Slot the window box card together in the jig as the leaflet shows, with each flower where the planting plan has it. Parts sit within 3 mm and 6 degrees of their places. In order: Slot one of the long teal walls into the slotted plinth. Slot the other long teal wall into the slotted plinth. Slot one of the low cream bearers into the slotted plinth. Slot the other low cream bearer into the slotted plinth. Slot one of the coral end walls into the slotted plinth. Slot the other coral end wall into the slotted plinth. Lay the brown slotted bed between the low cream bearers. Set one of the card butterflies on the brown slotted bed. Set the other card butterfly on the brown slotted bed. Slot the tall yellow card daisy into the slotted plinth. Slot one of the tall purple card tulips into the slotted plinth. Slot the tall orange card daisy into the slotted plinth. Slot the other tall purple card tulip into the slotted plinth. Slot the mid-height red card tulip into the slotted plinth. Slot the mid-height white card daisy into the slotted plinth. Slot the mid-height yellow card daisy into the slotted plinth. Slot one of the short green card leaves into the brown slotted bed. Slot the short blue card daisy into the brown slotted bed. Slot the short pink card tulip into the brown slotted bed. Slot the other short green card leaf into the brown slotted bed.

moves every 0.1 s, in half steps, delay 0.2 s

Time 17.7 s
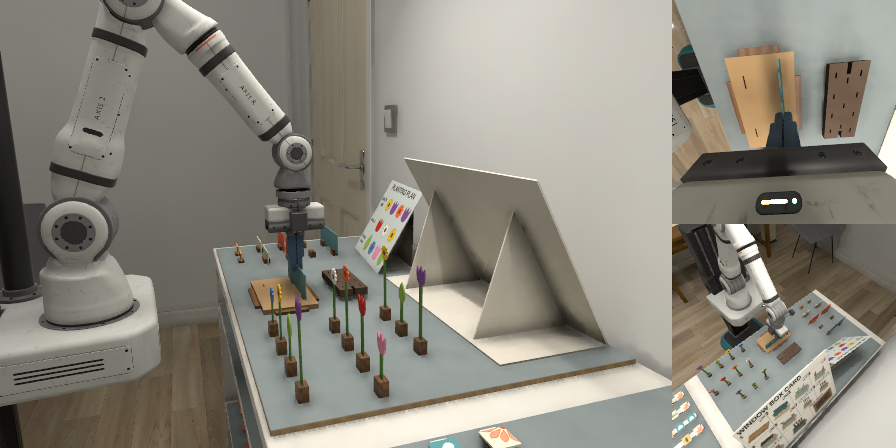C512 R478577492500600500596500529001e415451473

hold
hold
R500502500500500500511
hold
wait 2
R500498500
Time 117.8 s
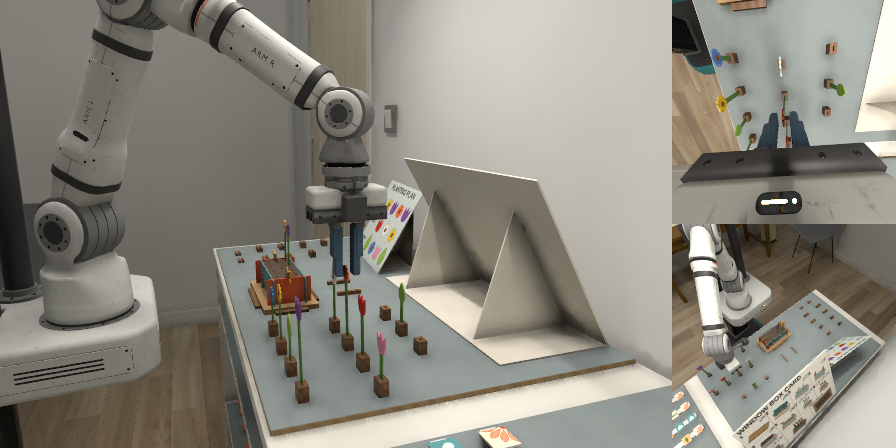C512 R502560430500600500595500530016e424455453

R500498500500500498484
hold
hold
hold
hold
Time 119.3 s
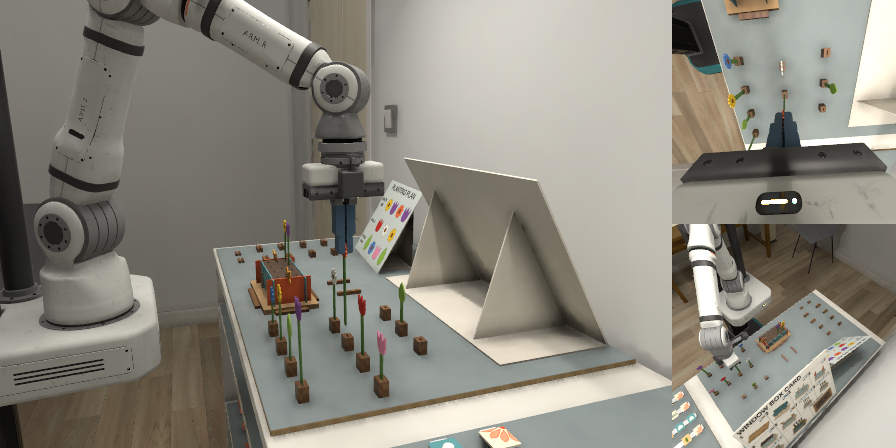C512 R501550432501600500595499530001e419452455

R439470603
R437472611
R441474615500500502500
R451474615
R463478612
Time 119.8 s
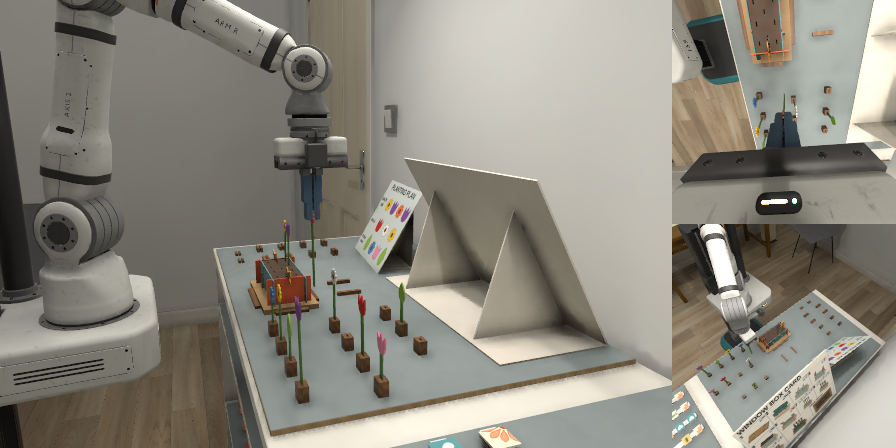C512 R487542456500600500595500530001e401447463

R473492600
R483508584
R491524554
R496532528
R498526510
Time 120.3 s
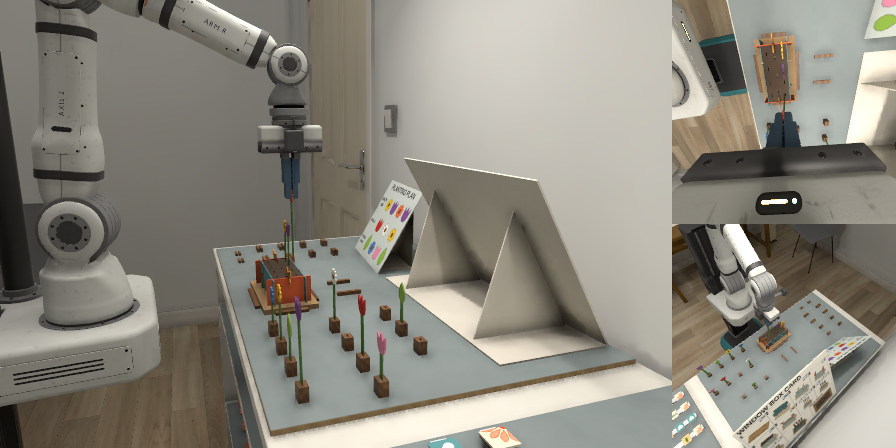C512 R477539483500600499595501530001e392447465

R500514504
R500506502
hold
hold
hold
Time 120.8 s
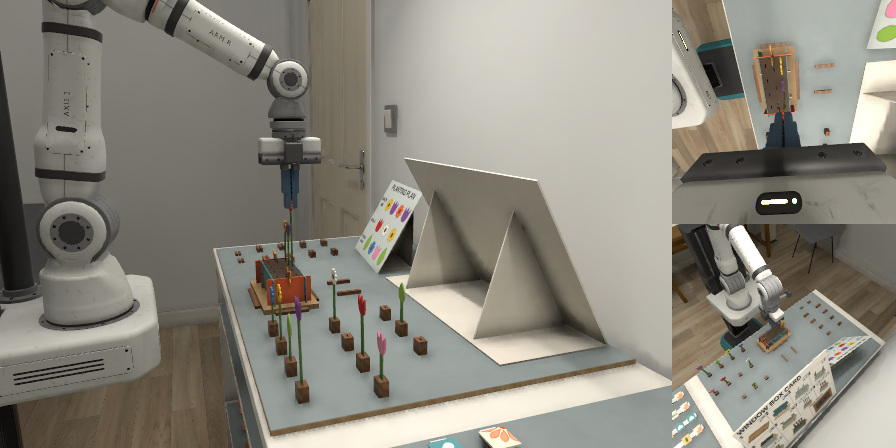C512 R476544487499600500595501530001e394447466

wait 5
R500502498
R498506498
R498506498
R498504500
R500504500
R500504500
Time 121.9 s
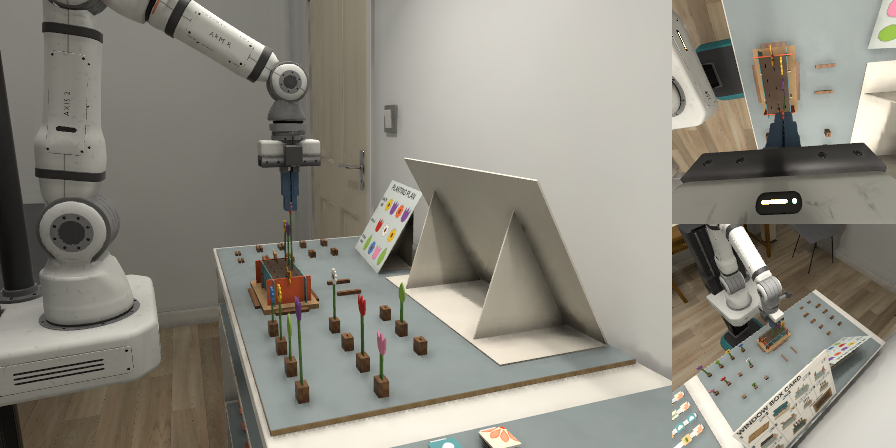C512 R476545486499600500595501530001e395447466

R500506500
R500506500
hold
hold
R500500500
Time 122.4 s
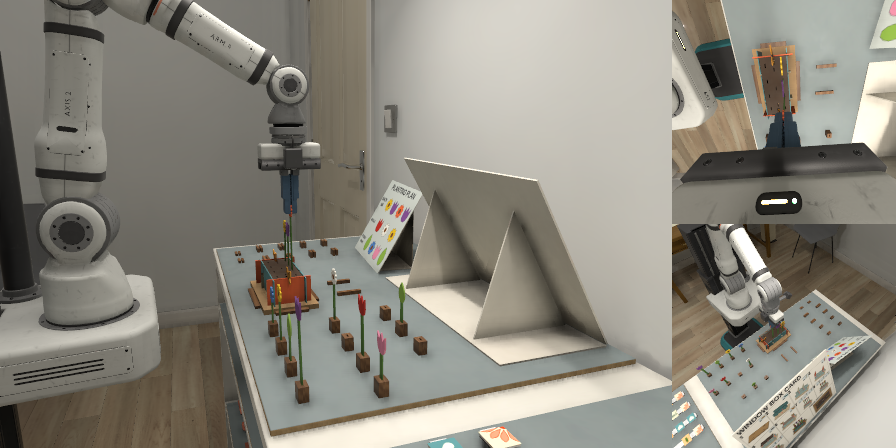C512 R476546486499600500595501530001e395447466

hold
R500502500
R500508500500500502500
R502518500
R502530500
R500536498
R498534498
R500530500
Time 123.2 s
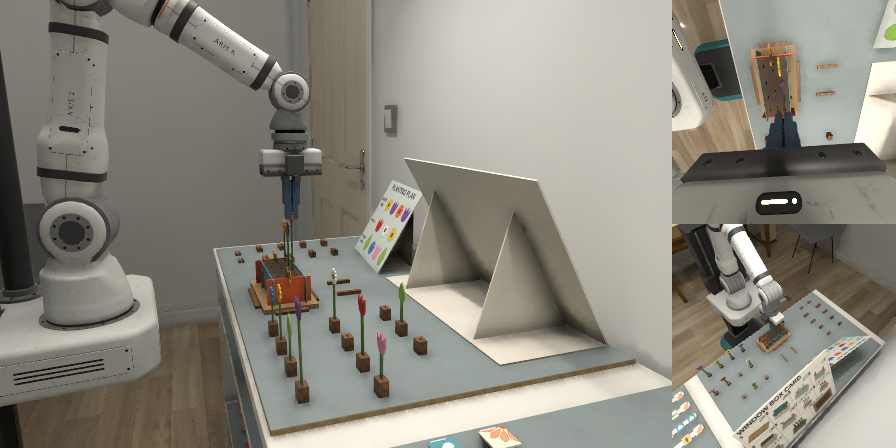C512 R476550486498600500595502530001e398447467

R500524500
R500516500
hold
hold
hold
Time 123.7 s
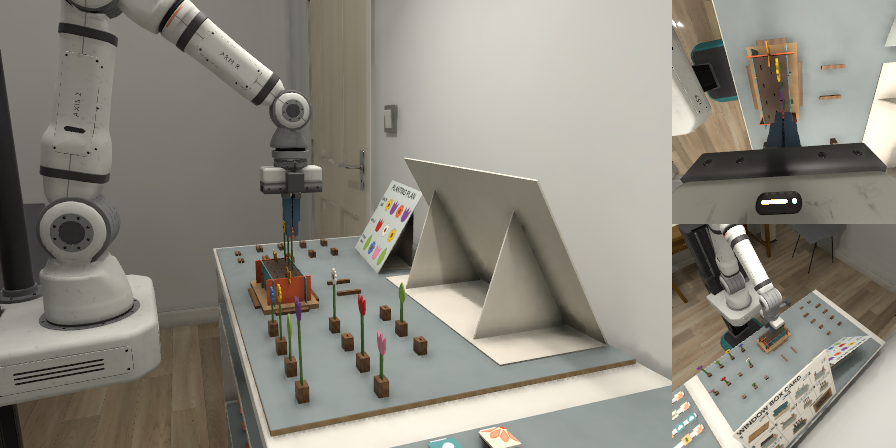C512 R476558486498600500595502530001e402448468

R500500500500500500511
hold
hold
hold
hold
hold
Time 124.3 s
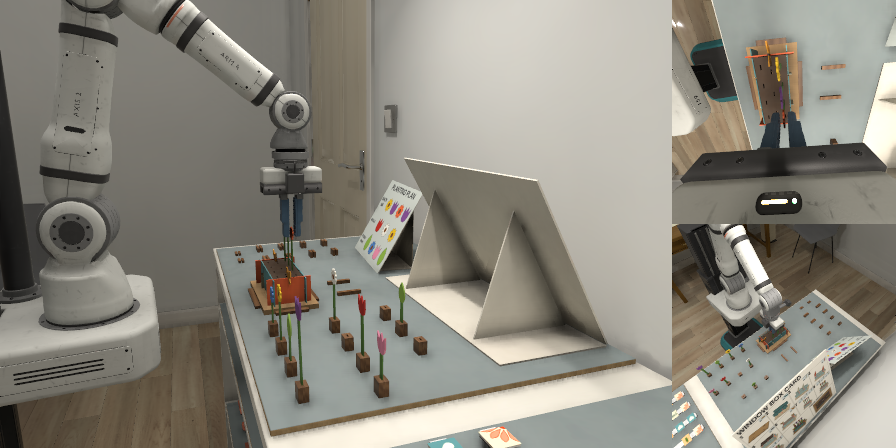C512 R476558486498600500595502530012e402448468

R500492500
R500482500
R500474500
R500474500
R500478490
R502482472
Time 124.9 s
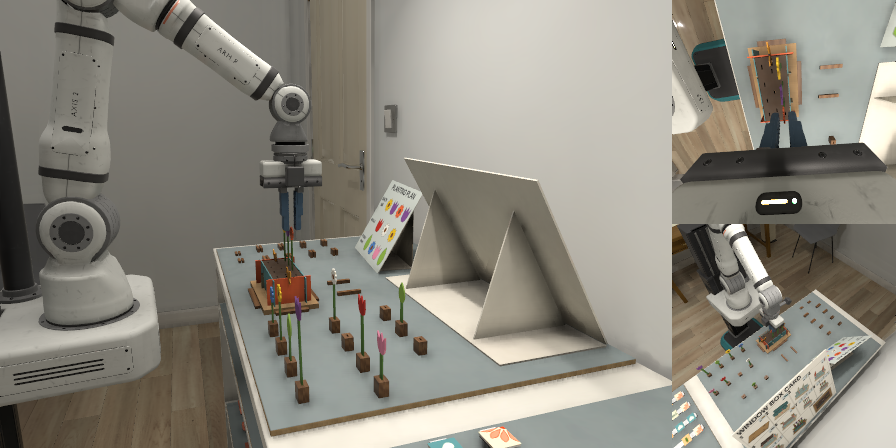C512 R476554486499600500595501530012e400447468

R507488444500500500504
R509492414
R511498388
R513500370
R515502362
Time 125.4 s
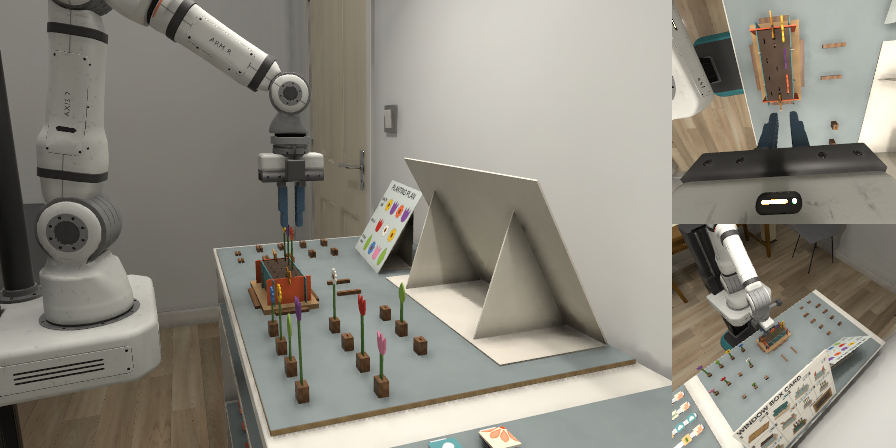C512 R478550472499600500595501530016e397447466

R517502360
R515502360498500498500
R515502360
R515504360
R515504360498500498500
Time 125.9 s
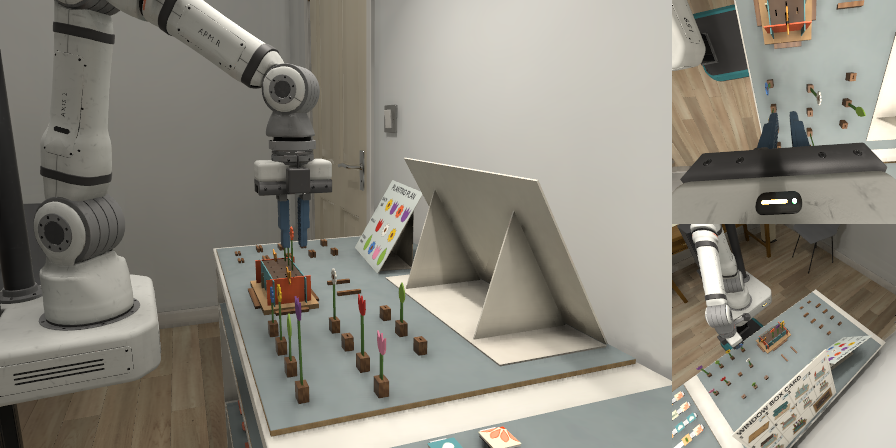C512 R482551436499600500595501530016e403448460

R515504370
R511502386
R511506410
R509508432
R506510454
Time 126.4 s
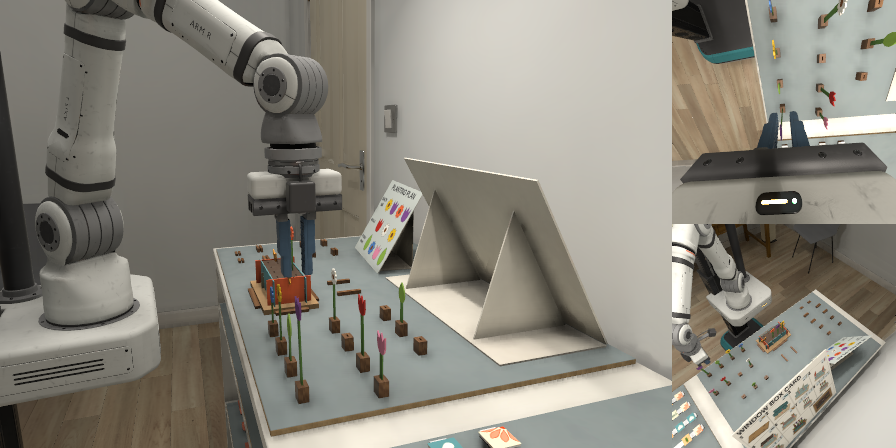C512 R486551403500600500595500530016e413452448

R502508476
R502504492500500500500
R500502498
hold
hold
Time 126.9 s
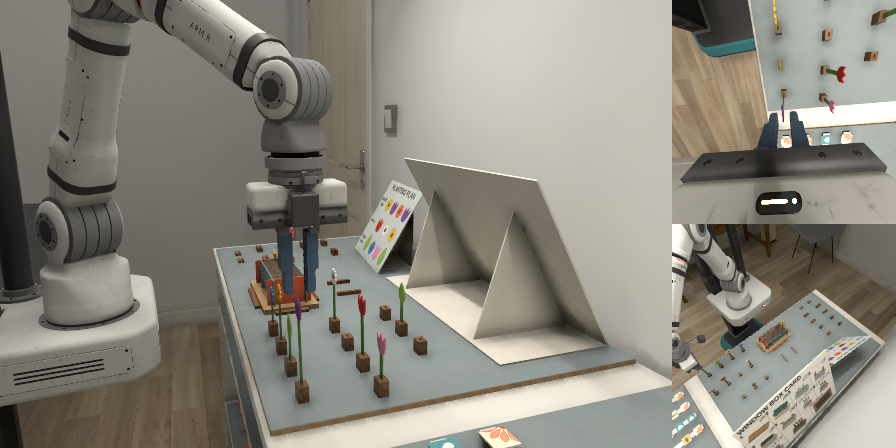C512 R487553395500600500595500530016e418454442

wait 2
R500516500
R498530498
R498532498
R498522498
R500512500
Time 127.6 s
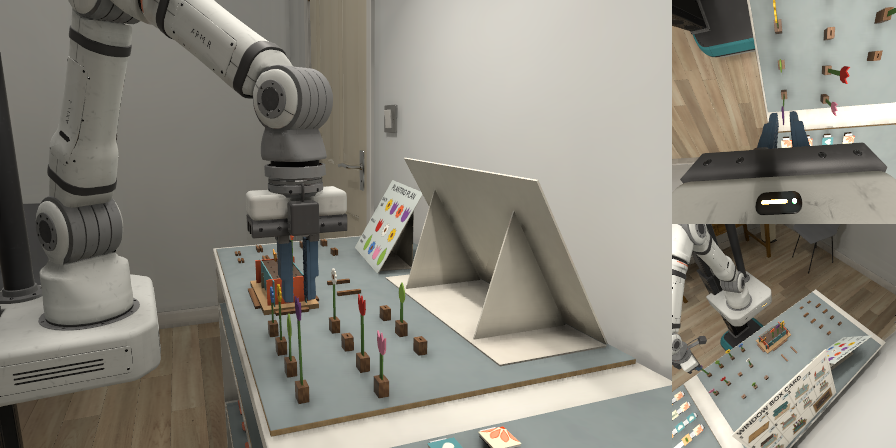C512 R487557395500600500595500530016e419455441

hold
hold
R500498500500500500484
hold
R500500500
hold
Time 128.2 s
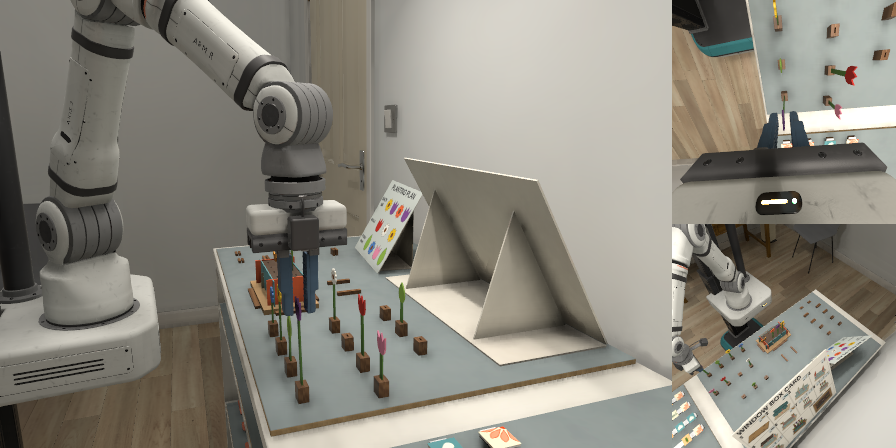C512 R487560394500600500595500530016e420455440

hold
hold
hold
hold
R500486500
R500470500
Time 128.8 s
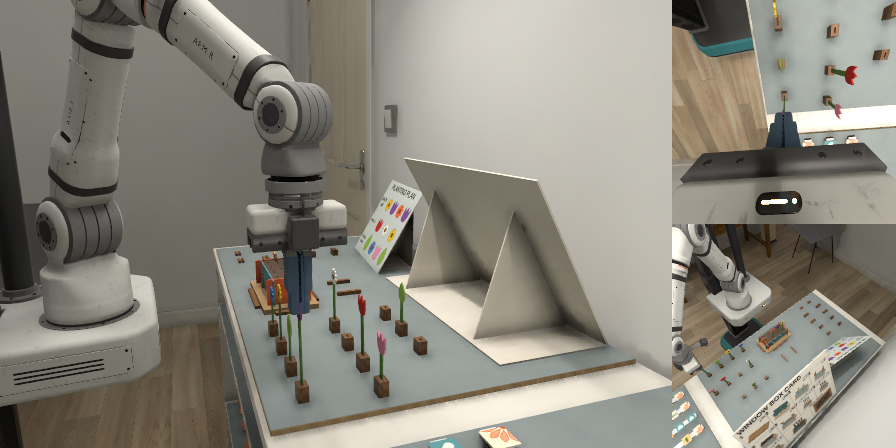C512 R487560394500600500595500530001e420455441

R498464500
R500466500
R500462500
R500452502
R498430508
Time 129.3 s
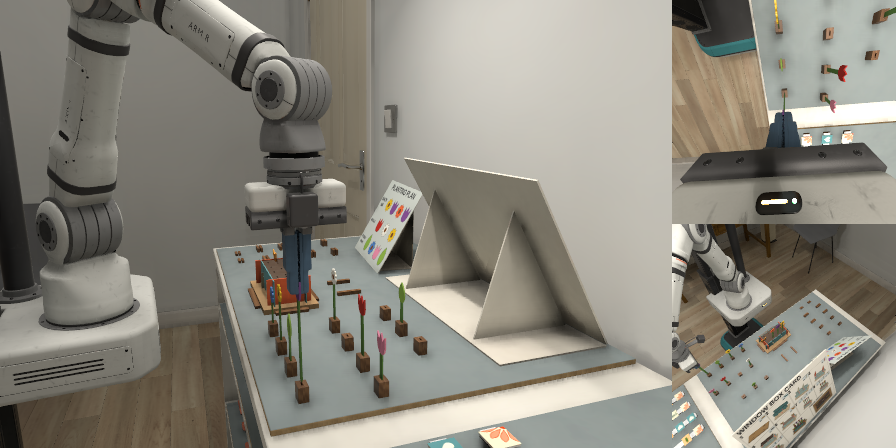C512 R487552394500600500595500530001e417454442

R498412522
R495416560
R493438598
R489472622
R489500632
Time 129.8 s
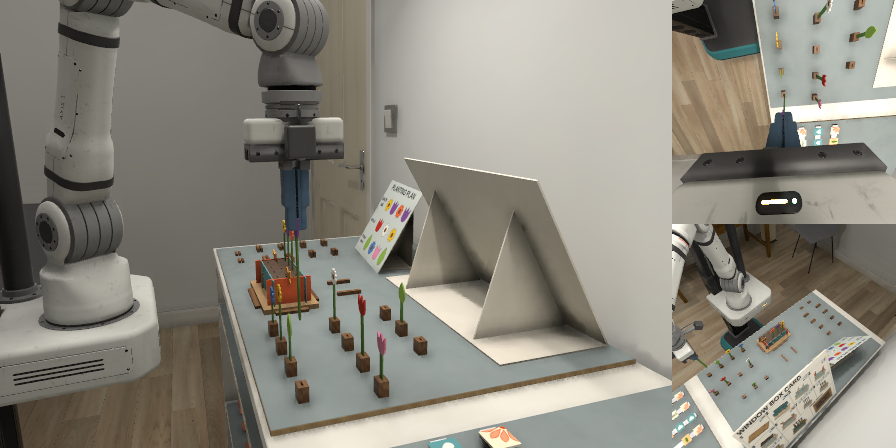C512 R486533403500600500595500530001e410451448

R489514634
R489518636500500502500
R487518636
R489518636
R489516634
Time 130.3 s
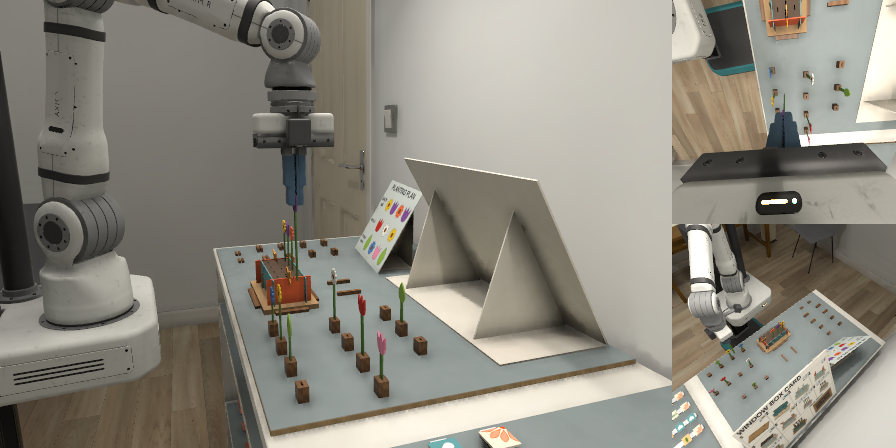C512 R483534438499600499595501530001e398447460

R489516628
R491520612
R493524594
R495528568
R498528546
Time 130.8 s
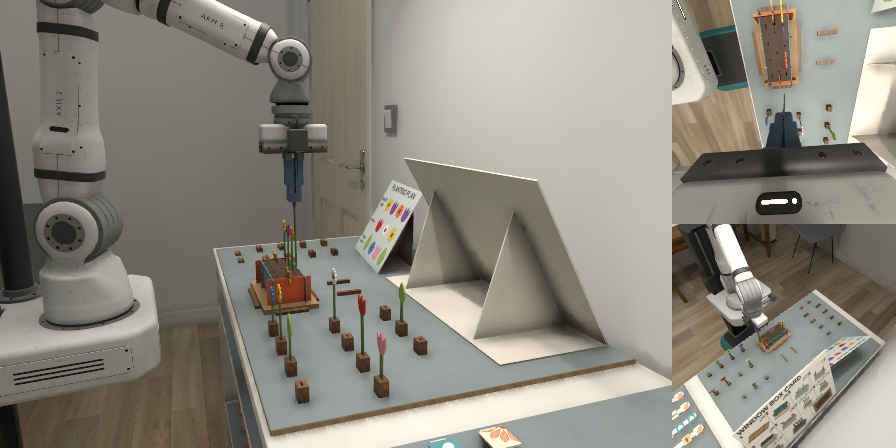C512 R480538470499600499595501530001e393447464

R498522524
R500514510
hold
R500502500
hold
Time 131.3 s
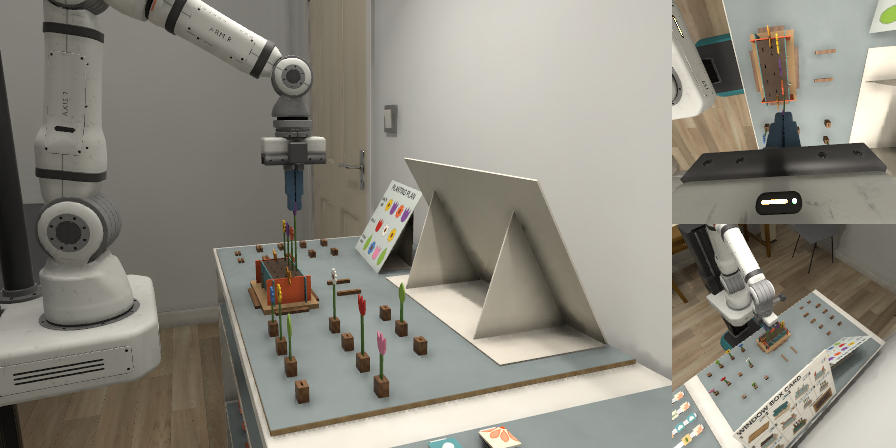C512 R479544479499600500595501530001e395447466

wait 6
R500504498
R498506498
R498508498
R500506500
R500506500
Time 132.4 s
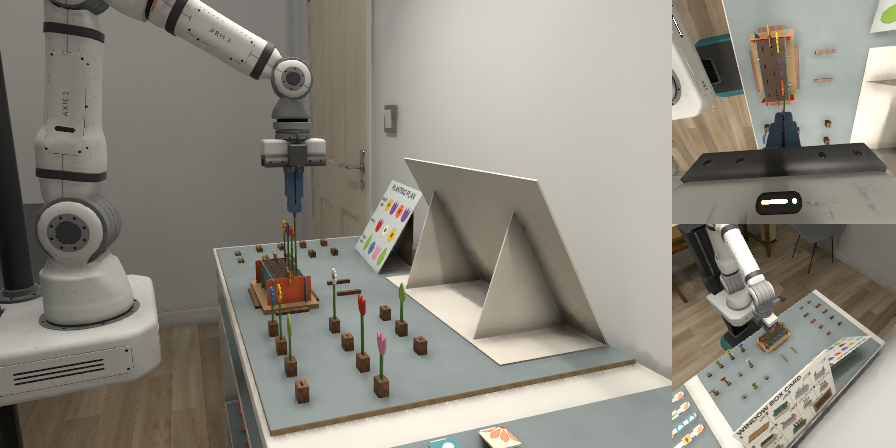C512 R479544478499600500595501530001e395447466

R500504500
hold
hold
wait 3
R498504500
R498508500
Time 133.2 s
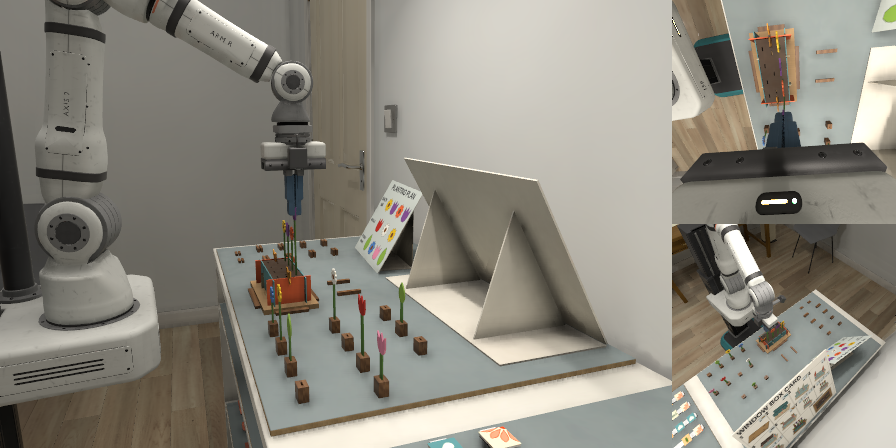C512 R479546478499600500595501530001e396447466

R502514500500500502500
R504518500
R504528500500500502500
R500534500
R498534500
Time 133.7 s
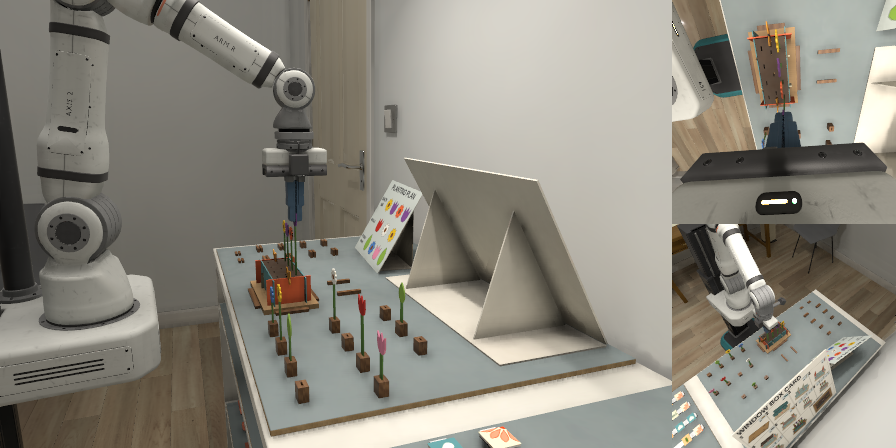C512 R479549478498600500595502530001e398447466

R498530500
R500522500
R500514500
R500508500
hold
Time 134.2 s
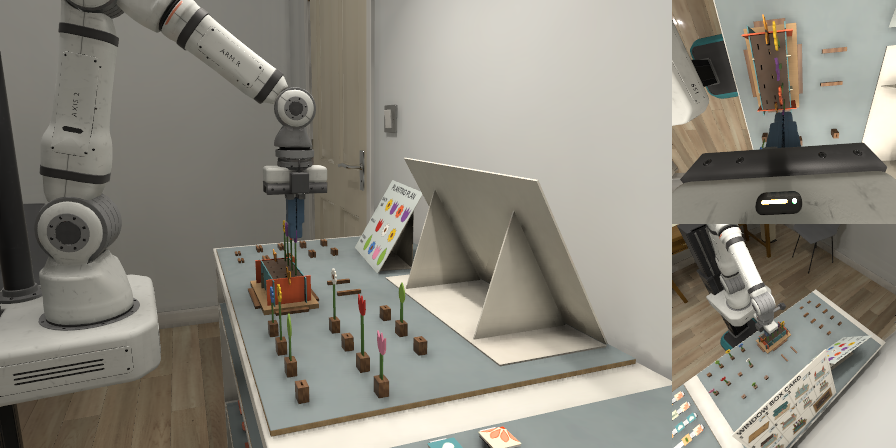C512 R479557478498600500595502530001e402448467

hold
R500502500500500500511
hold
hold
hold
hold
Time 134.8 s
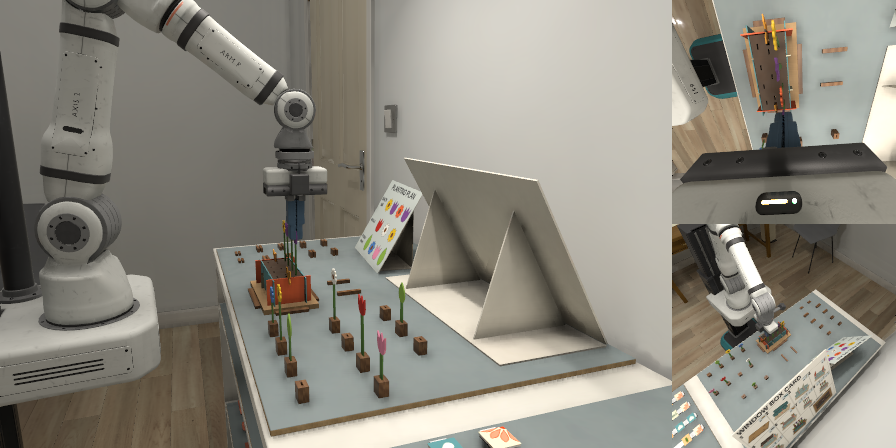C512 R479557478498600500595502530005e403448467

hold
R500492500
R500482500
R500474500
R500474500
R504478492
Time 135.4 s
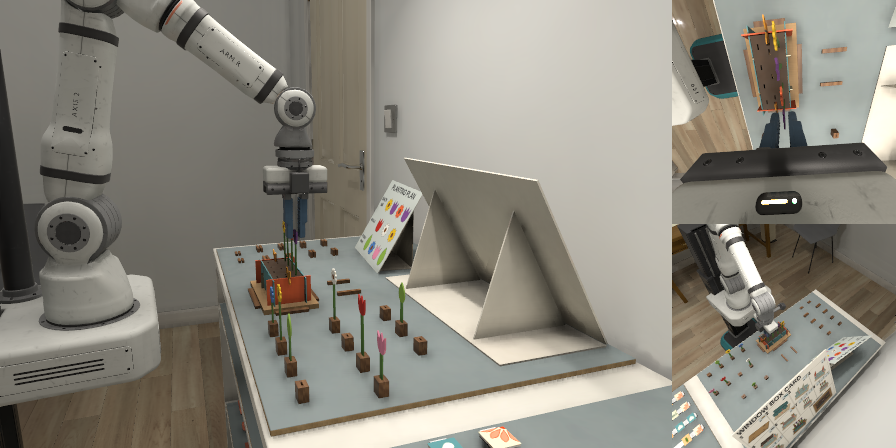C512 R479556478498600500595502530012e402448467

R510484476
R521492450500500500504
R533502426
R541508406
R547512390
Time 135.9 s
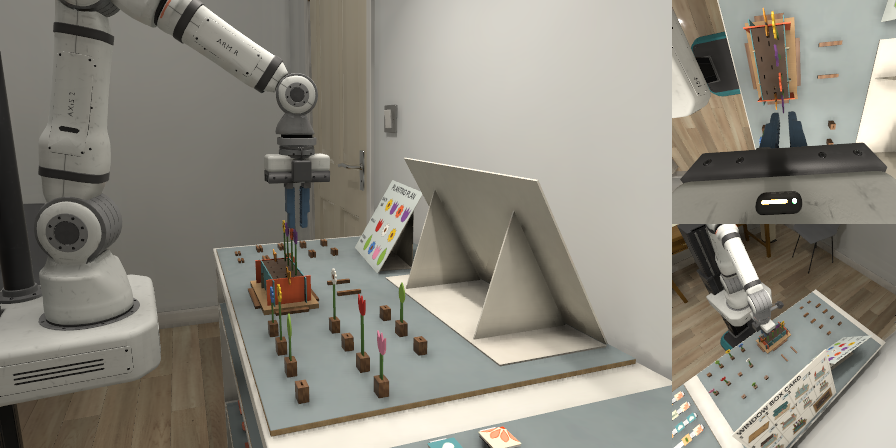C512 R481551473498600500595502530012e401447466

R551514381500500498500
R553516377
R553516379
R551516383498500498500
R547514392498500496500
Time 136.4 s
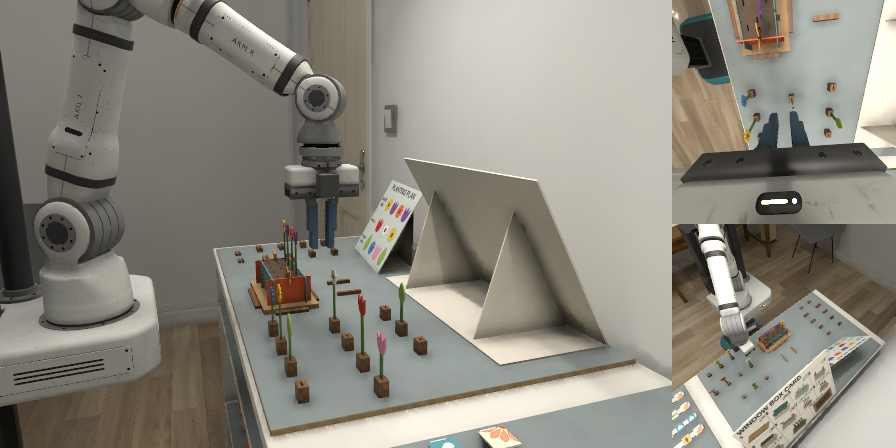C512 R494554445499600501595501530016e414451459

R541514406
R531514426
R525514444
R514512464
R508508482
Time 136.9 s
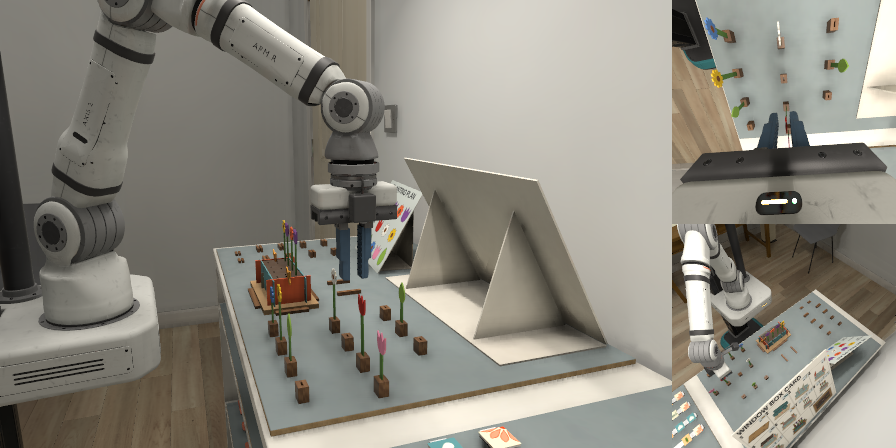C512 R505558419500600501595500530016e427457448

R504504494
hold
hold
R498500500
hold
hold
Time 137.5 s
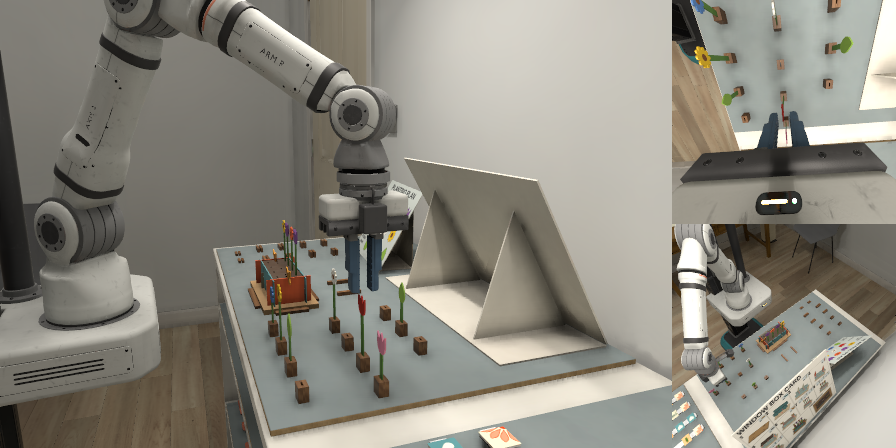C512 R507560414500600500595500530016e431459445

hold
R500512500
R498526500
R498528500
R498520500
R500510500
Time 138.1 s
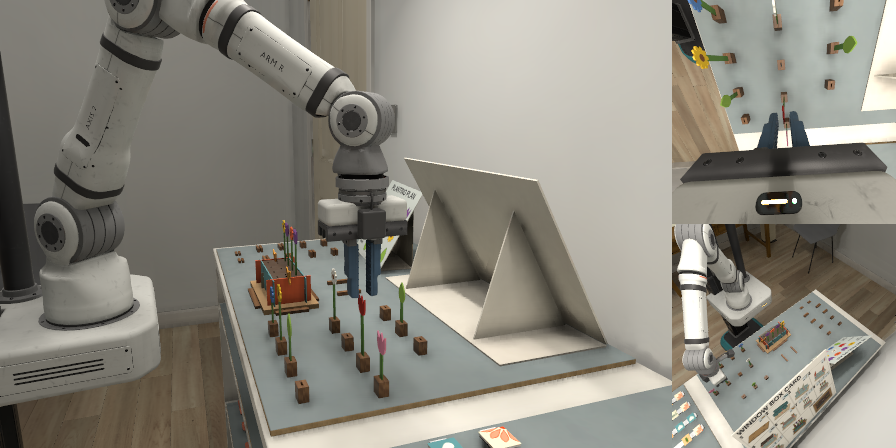C512 R507563414500600500595500530016e431459445

hold
hold
R498500500500502500484
hold
R500500500500500500500
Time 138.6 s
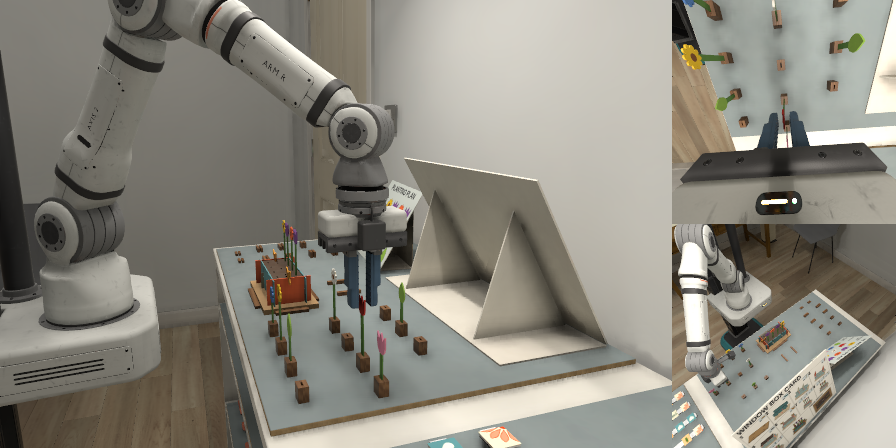C512 R507565414500600500595500530016e432460445

hold
hold
hold
R500484500
R500470500
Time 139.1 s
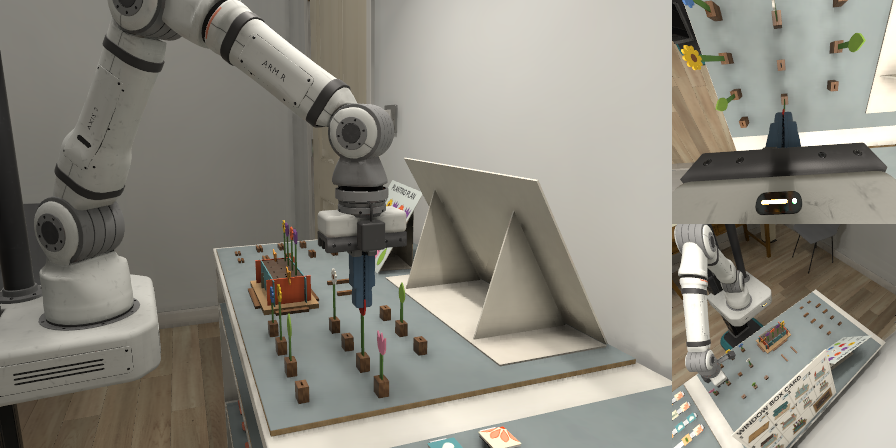C512 R507565414500600500596500529001e432460445

R500464500
R498468502
R494468508
R486468522
R469470548
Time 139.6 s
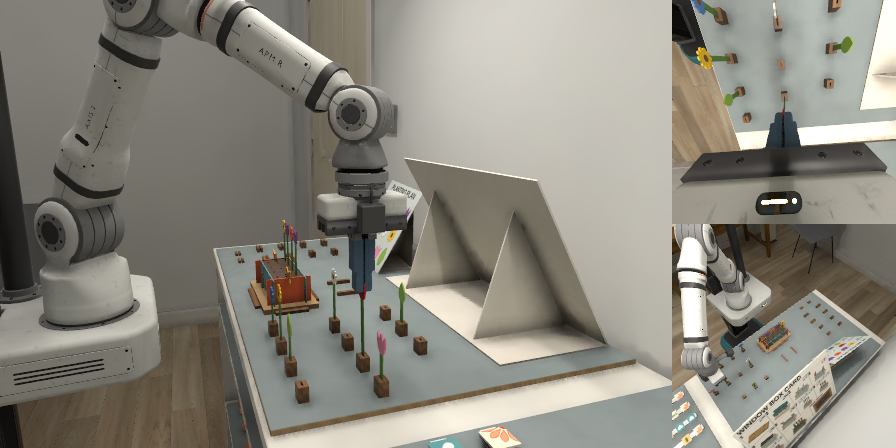C512 R507559414500600500596500529001e430458446

R455474574
R441480595
R433484607
R429486611
R429486613
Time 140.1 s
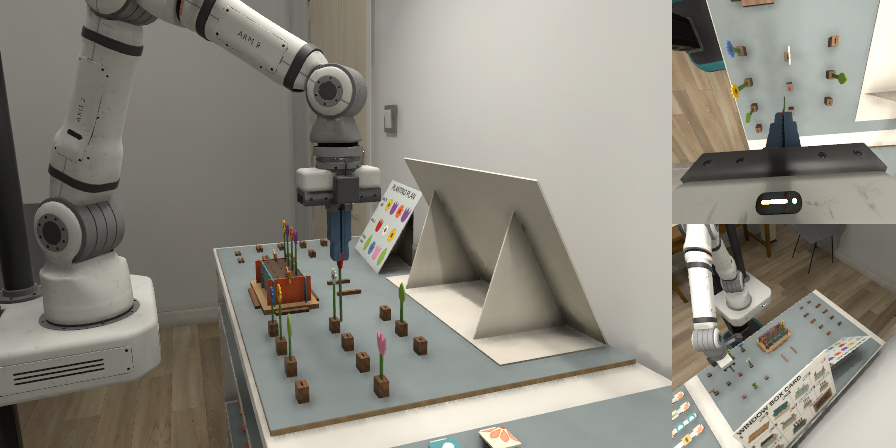C512 R498552428501600500596499529001e418452454

R429488613
R431488613
R435486615
R443486619
R457488622
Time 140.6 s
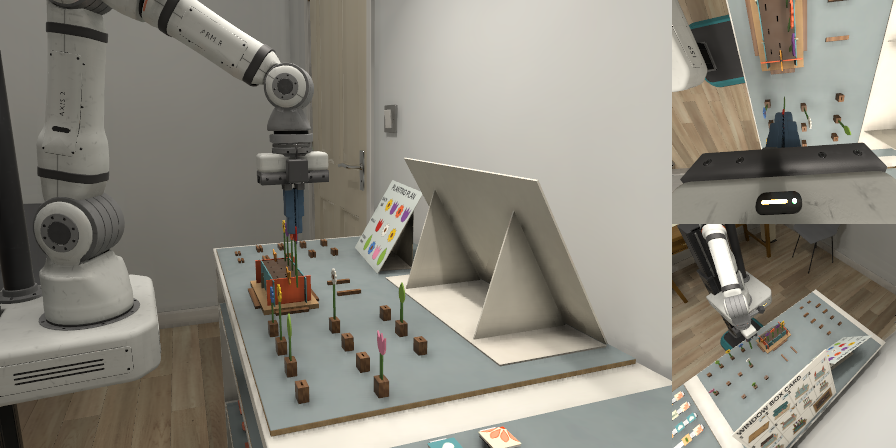C512 R479548458501600499596499529001e396447464

R469490620502498502500
R483494608
R491500592
R497510568502500500500
R500518546
